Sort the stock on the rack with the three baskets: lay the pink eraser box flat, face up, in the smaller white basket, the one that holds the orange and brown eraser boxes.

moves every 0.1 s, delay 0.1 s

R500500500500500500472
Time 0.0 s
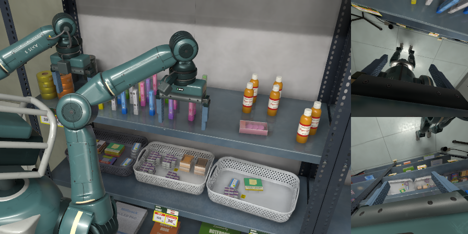C531 R502619439500600501404500529110e437600426 L419620483500600501595500470110e359601454

R501501501499499500500 L498501501
R503501504499496501500 L494502502
R507503508497492501500 L488503504e484498507
R511504511495489501500e514500502 L484504505e479498509
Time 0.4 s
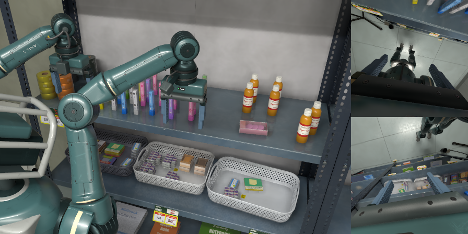C531 R503619440499600500403500525083e438600426 L417620483500600501595500470110e357600454

R514506514494485501500e517500503 L481505507e476498509
R515506515494483501500e519501505 L479505507e475499510
R517507516493482501500e520503508 L478505507e475500510
R517507517493483500500e520505509 L480506507
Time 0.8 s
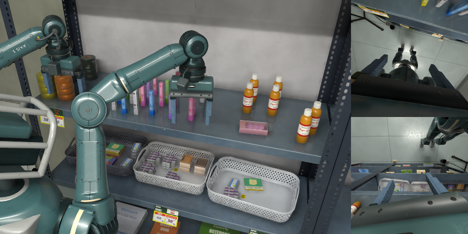C531 R509621446500600490400500504082e445601428 L409622486500600501595500470110e347600458

R517507517493482499500e518506510 L484505506
R518507517493482499500 L488503504
R518507516493482499500 L492501502
R518507516493483499500
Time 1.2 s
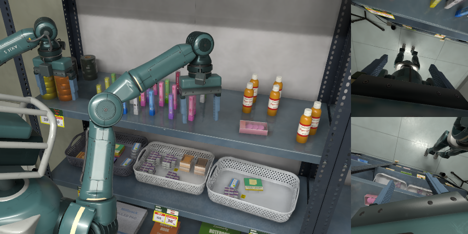C531 R516624454504598480403500478082e453603432 L402624488500600501595500470110e340600459

R518506517493482498500
R519506518494482497500
R519506518494482497500
R519506518494482496500
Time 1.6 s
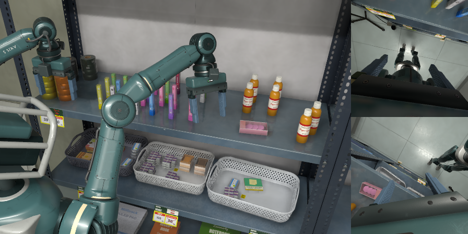C531 R524627461514595473412500453082e460608438 L402624488500600501595500470110e339600459

R519506518494482496500
R519506519494482495500
R519505519495482495500
R519505520495482495500e508507506
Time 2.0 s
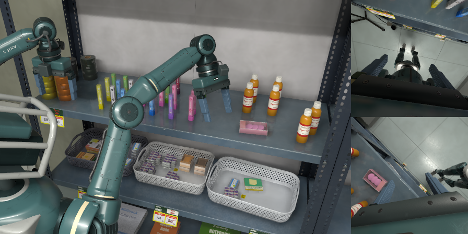C531 R531629469528591470427500432082e464612442 L402624488500600501595500470110e339600459

R520505520496482495500
R520505520496482494500
R520505521496483494500e501511509
R520505521496483494500e501511509
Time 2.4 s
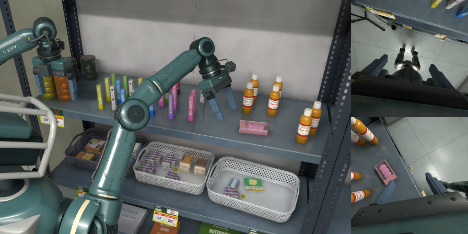C531 R540631477542587473447500415082e467615445 L402624488500600501595500470110e339600459

R521506522497482494500
R521506521498482493500
R519507519499484494500
R517507516499487495500
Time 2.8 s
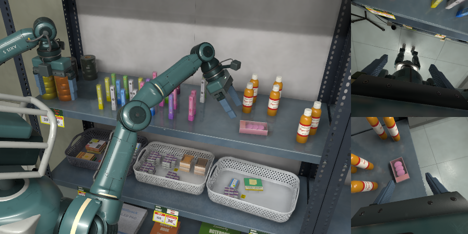C531 R548634486556581482470500405082e468619448 L402624488500600501595500470110e339600459

R514507511499490496500
R512507507499493497500
R507505504
hold
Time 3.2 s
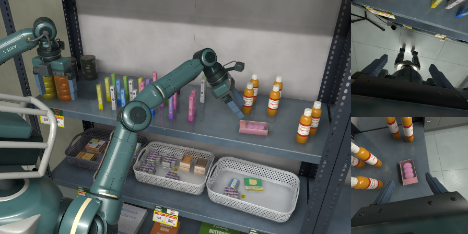C531 R554636491562578489483499401082e468620449 L402624488500600501595500470110e339600459

hold
hold
R504503499501500502500
R509507498502500505500
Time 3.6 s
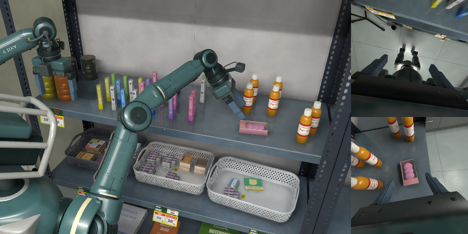C531 R554637491562578489483500401082e468620450 L402624488500600501595500470110e339600459

R516515497502500509500
R520521496502500510500
R519526496502500508500
R513524497501500505500
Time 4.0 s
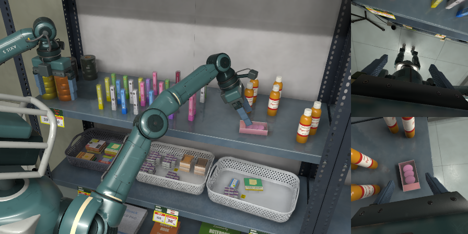C531 R561644490552585491483500401082e479625448 L402624488500600501595500470110e339600459

R506519499
R503514499
R502508499
hold
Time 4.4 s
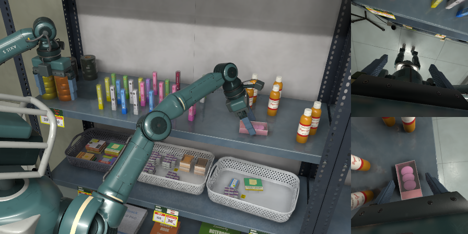C531 R564651489549587491483500401082e482627448 L402624488500600501595500470110e339600459

hold
R500499500500500500496
hold
R500501500500500500496
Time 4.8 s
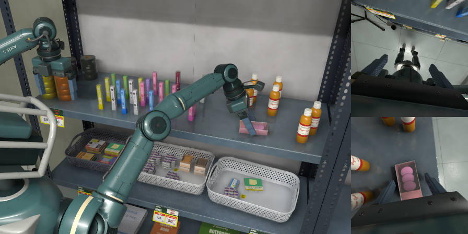C531 R564651489549587492483500401078e481626448 L402624488500600501595500470110e339600459

hold
R500500500500500500496
hold
R500500500500500500496
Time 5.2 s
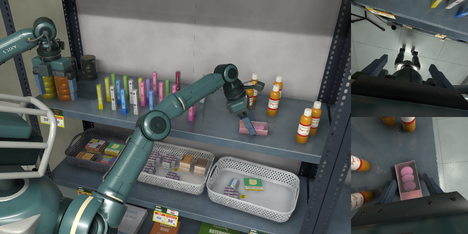C531 R564652489549587492483500401070e481626448 L402624488500600501595500470110e339600459

hold
R500500500500500500496
hold
R500500500500500500496
